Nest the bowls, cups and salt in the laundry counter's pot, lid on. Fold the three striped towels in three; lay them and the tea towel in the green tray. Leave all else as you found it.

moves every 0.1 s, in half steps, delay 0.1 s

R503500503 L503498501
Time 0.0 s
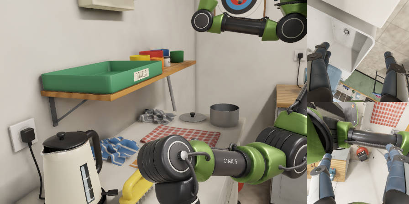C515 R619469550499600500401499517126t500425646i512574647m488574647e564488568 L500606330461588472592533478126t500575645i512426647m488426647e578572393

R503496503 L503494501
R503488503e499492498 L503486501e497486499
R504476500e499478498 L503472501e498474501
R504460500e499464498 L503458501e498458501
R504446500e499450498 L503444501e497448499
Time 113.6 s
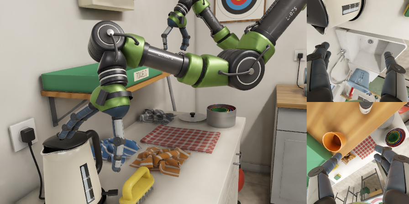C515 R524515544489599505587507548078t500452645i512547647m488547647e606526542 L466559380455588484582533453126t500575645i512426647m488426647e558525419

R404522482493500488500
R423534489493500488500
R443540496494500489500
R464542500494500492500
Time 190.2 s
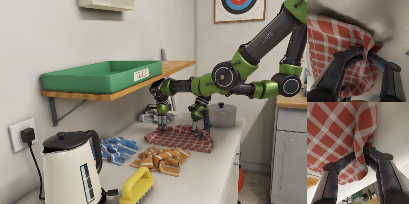C515 R553616524509599506585489551004t500490643i512513646m488509646e649563533 L509617545498600491521509597001t500526643i512508642m488508642e570539477

hold
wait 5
R504502499500498500500 L503502498501500504500
R504502499500496500500 L505500496502500509500
R507500499500494500500 L506500495507500515500
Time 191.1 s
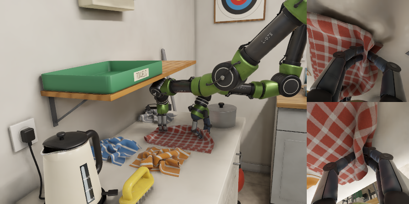C515 R553616524509599506585490552004t500490643i512513646m488509646e649563533 L509616545498600491521509597001t500526643i512508642m488508642e570540477

R507498499500492500500 L509498495508500519500
R510496500500492500500 L511498494510500523500
R510496500500492500500 L512496493511500524500t500477491
R514492499500492500500 L515492490513500526500
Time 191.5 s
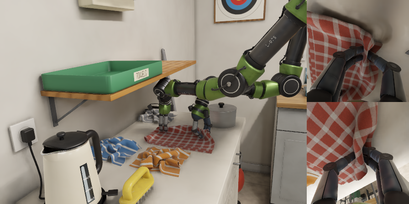C515 R553616524509599506583490555003t500490643i512512646m488509646e650563533 L510616545489599495520507598001t500526643i512508643m488508642e576546473

R517486499500492500500 L517488489513500526500
R520482500500492500500 L519484488513500526500
R520480500500492500500 L519482488511500524500
R520478500500492500500 L516480488510500523500
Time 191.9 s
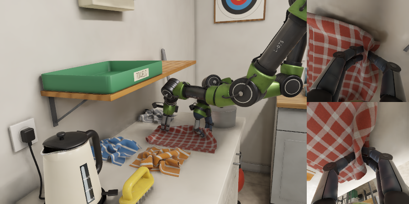C515 R556614524508599506580489559003t500490643i512511646m488509646e652564534 L512615543475597502519503598001t500526643i512508643m488508642e587554465

R520476500500492500500 L516476488508500519500
R520472500 L513472487507500515500m500513492
R520470500500494500500 L516472488506500511500
R521468501499494498500 L516470488505500509500
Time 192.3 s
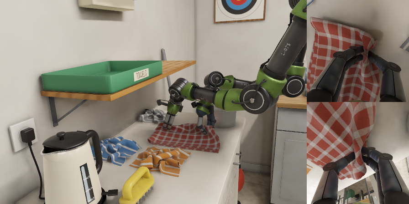C515 R558611524508599507578490561003t500490643i512511646m488509646e654564534 L513612542466594506519500598001t500526643i512508643m488508642e592557461

R521468501499494498500 L516470488505500509500
R521468501500494500500 L514470486503500510500
R520470500500494500500 L513470487503500510500
R517474499 L511474489505500509500
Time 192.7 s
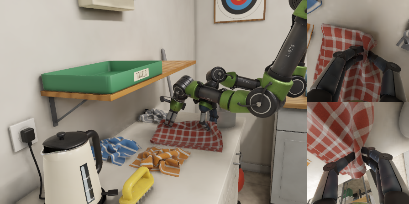C515 R561606524508599506576490564003t500490643i512511646m488509646e656564534 L515607540462592509519499598001t500526643i512508643m488508642e596559457

R513480500500496500500 L509480493
R510488500 L506488495
hold
hold
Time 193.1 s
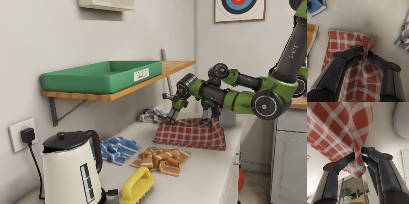C515 R563602524508599507575490566003t500490643i512511646m488509646e657564534 L517604538458590511519497598001t500526643i512508643m488508642e598561455

R502498499 L502498499
hold
hold
R503490500498494501500 L500490487503496500500
R504478502498490504500 L499480476506492498500
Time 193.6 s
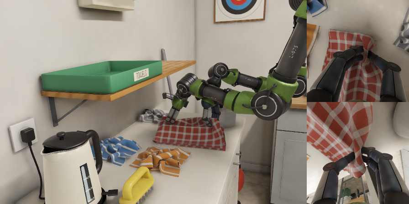C515 R564602524508599507575490566003t500490643i512511646m488509646e657564534 L517603538458590511519497598001t500526643i512508643m488508642e598561455

R504464505495484507500 L497464457512488496500
R504454505495480509500 L497454444515486493500
R503448508495476509500 L496448434517484492500
R503444508496474511500 L495444432515482490500
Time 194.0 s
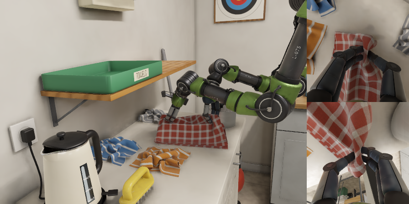C515 R564597525504600505569494572003t500490643i512511646m488509646e657564534 L516598532460591514513491599001t500526643i512508643m488508642e600562451

R503444508497472512500 L497444431515480490500
R502444509497470515500 L500446432514478489500
R499448508499470518500 L505448435514476489500
R497450510502472522500 L509450437511474489500
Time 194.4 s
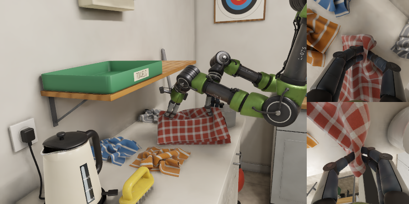C515 R564588526496600503558500582003t500490643i512511646m488509646e657564534 L515590522463591517502482598001t500526643i512508643m488508642e603563446

R499454508506474523500 L513454442509472488500
R497458510507474525500 L515458445509470488500
R497460510510474525500 L516460446507470489500
R496462508508474527500 L518462448507470489500
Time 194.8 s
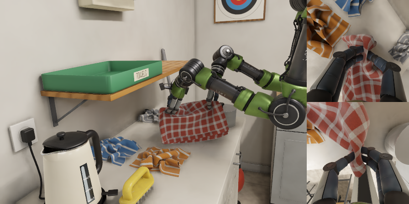C515 R563581528481598505543504590003t500490643i512511646m488509646e659565535 L517582511467593517484477596001t500526643i512508643m488508642e607564442

R496462508509476528500 L515460448507472489500
R493462508508476527500 L516460446506472488500
R491460507508476527500 L519458447507472489500
R487458506510474525500 L521456445505470491500
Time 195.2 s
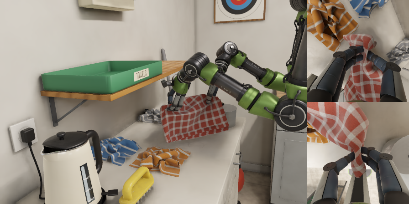C515 R561575529468594506532505595003t500490643i512511646m488509646e661565535 L519577504470594515470475592001t500526643i512508643m488508642e609564441

R482456504511474527500 L522456444507470492500
R477454500511474527500 L525454442507470492500
R472452497513474526500 L529452439508470494500
R469450496511474524500 L531448440509470495500t500477491
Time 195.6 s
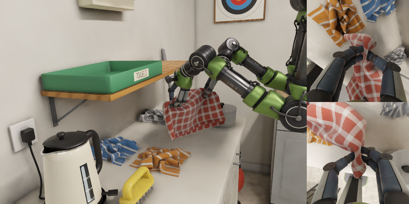C515 R558569530454589506518502598003t500490643i512511646m488509646e660565535 L522570495472595515454474585001t500525643i512507643m488508642e612565438

R466448496511474524500 L530448438508470497500i500514491
R466450496511474524500 L530450441508472497500
R472458497509478521500 L526456449505476496500
R478466497508484517500 L522466460505480496500
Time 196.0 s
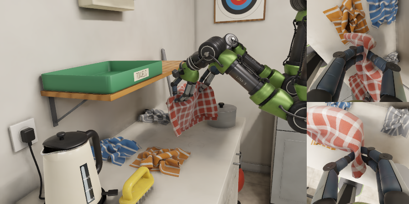C515 R552561529442582505504497600003t500490643i512511645m488509646e656564535 L526563486472595515441471576000t500525643i512507643m488508642e616565436

R488478497504490512500 L516478475
hold
hold
hold
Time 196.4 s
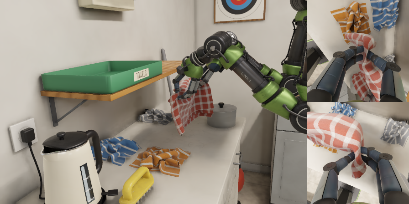C515 R550558529437578503499495600003t500490643i512511645m488509646e654564536 L528559482472595514436471571000t500525643i512507643m488508642e617565436

hold
hold
hold
hold
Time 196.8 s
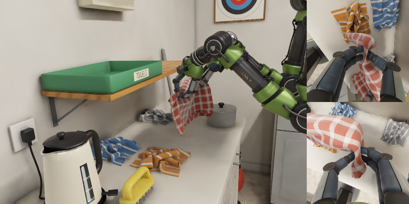C515 R550557529437578503499495600003t500490643i512511645m488509646e654564536 L528559482472595514436471571000t500525643i512507643m488508642e617565436

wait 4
R503498500
hold
hold
R503496500 L502496499
R503486500e497486500 L502486499e500486500
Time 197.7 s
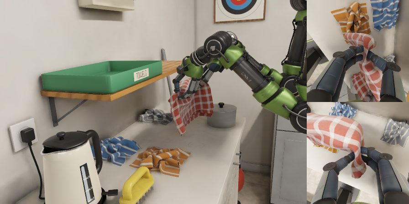C515 R550557529437578503499495600003t500490643i512511645m488509646e654564536 L528559482472595514436471571000t500525643i512507643m488508642e617565436

R503468500e497468500 L502468499e500470500
R503450500e496452501 L503450500e498452501
R503440500e493444501 L503438500e496444501
R503440500e496442501 L503438500e498442501
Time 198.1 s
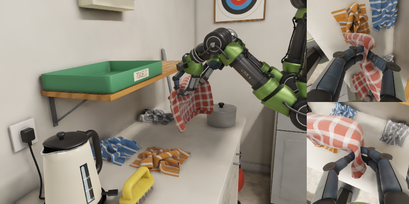C515 R550554529437578503499495600003t500490643i512511645m488509646e654561536 L528555482472595514436471571000t500525643i512507643m488508642e617562436

R503450500e500446500 L502448499e502446499
R503468500e500462500 Le504462499
hold
hold
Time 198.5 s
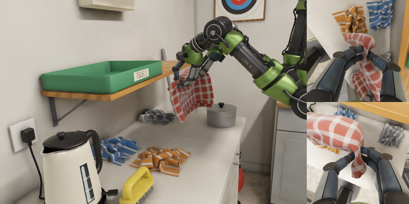C515 R550546529437578503499495600003t500490643i512511645m488509646e654552536 L528547482472595514436471571000t500525643i512507643m488508642e617553436

R503496500500500500500
hold
hold
B500501500
B503509500
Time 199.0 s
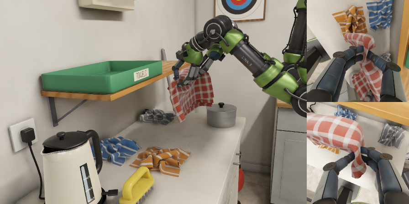C515 R550545529437578503499495600003t500490643i512511645m488509646e654551536 L528547482472595514436471571000t500525643i512507643m488508642e617552436

B508523500
L499500496 B514537500
B517547500
B518550500
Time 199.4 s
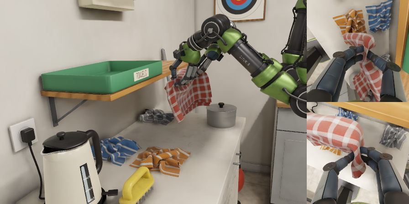C515 R543545523437577503499495600003t500490643i512511645m488509646e644551526 L521546475472595514436471571000t500525643i512507643m488508642e607552426

B516547500
B513535500
R515496509 B507519500
hold
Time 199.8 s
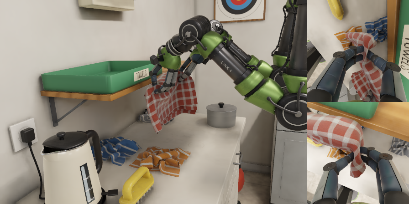C515 R526545506438578504499494600003t500490643i512511645m488509646e633552515 L504548459473595515436471571000t500525643i512507643m488508642e595552414

hold
hold
hold
hold
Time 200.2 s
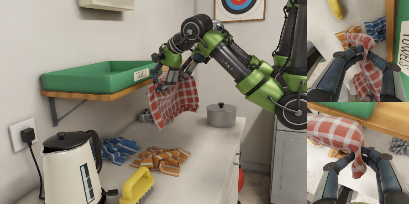C515 R530545510437578503499495600003t500490643i512511645m488509646e633552515 L508546463472595514436471571000t500525643i512507643m488508642e596552415

hold
hold
hold
hold
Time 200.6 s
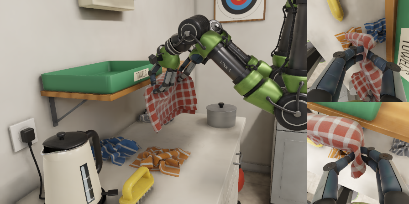C515 R527545507437578504499494600003t500490643i512511645m488509646e632551515 L505547460473595514436471571000t500525643i512507643m488508642e596552415

hold
hold
hold
hold
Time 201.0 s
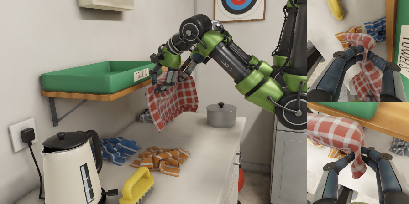C515 R529545508437578503499495600003t500490643i512511645m488509646e633551515 L507547461472595514436471571000t500525643i512507643m488508642e596552415

hold
hold
hold
hold
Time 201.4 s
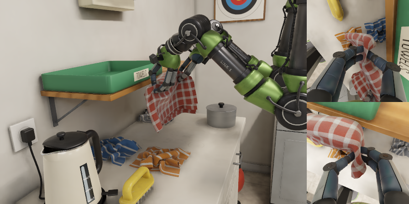C515 R528545508437578503499495600003t500490643i512511645m488509646e633551515 L506547461472595514436471571000t500525643i512507643m488508642e596552415

hold
hold
hold
hold
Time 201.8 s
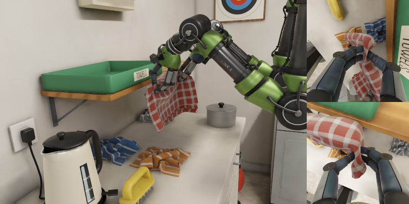C515 R528545508437578503499495600003t500490643i512511645m488509646e633551515 L506547461472595514436471571000t500525643i512507643m488508642e596552415

hold
hold
hold
hold
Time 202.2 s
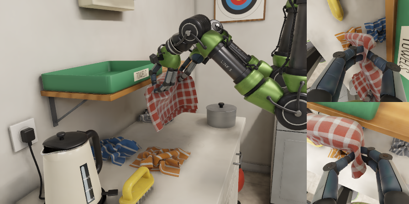C515 R528545508437578503499495600003t500490643i512511645m488509646e633551515 L506547461472595514436471571000t500525643i512507643m488508642e596552415

hold
R499484493502498506500 L501482492500498500500
R498466484501496512500 L496464482500496497500
R493442475503492520500 L492440471500494497500
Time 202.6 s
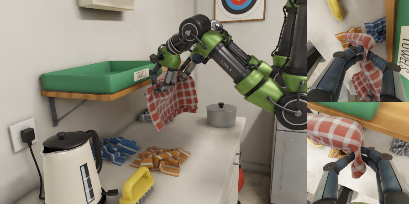C515 R528544508436577504498494600003t500490643i512511645m488509646e632551515 L506546461472595514435471571000t500525643i512507643m488508642e594552415

R490426467504488528500 L490422462501492494500
R487414461505486532500 L488410456501490494500
R485410458503486533500 L488406453499488493500
R482408461505488532500 L484404454501488494500
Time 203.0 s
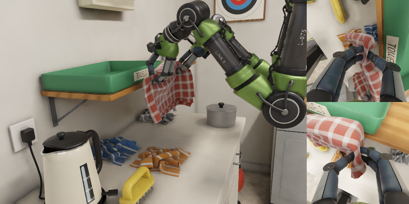C515 R526535504428569502494492599003t500490643i512511645m488509646e631551515 L505536456474596514432472568000t500525643i512507643m488508642e586552418

R477410465505488529500 L479406458500490497500
R468412472505488526500 L470410465503492500500
R459418477506488521500 L461416473504492505500
R451422483505488516500 L451422480506494508500
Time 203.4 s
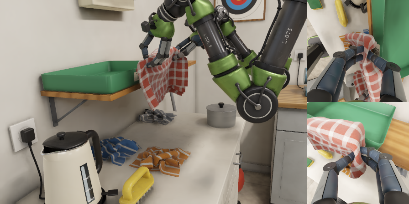C515 R522521498418557499490487599003t500490643i512511645m488509646e625550514 L501522449475596513428473564000t500525643i512507643m488508642e569548421

R444428488506490511500 L446428487506494511500
R441434493506490508500 L441436493506496511500
R437444501505492503500 L436446500506496511500
R433460509503494500500 L432462508505496509500
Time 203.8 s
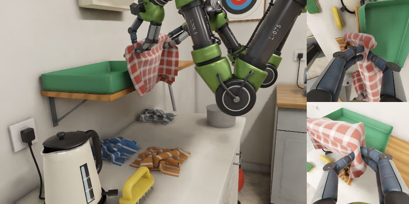C515 R513509496414551496485483597003t500490643i512511645m488509646e612546514 L492510447471594515428468561000t500525643i512507643m488508642e555542422

R431476516502494496500 L431478516503494508500
R430492525501496494500 L432494523
R431502529501496492500 L433504528502496503500
R434508529500496490500 L434512529501496502500
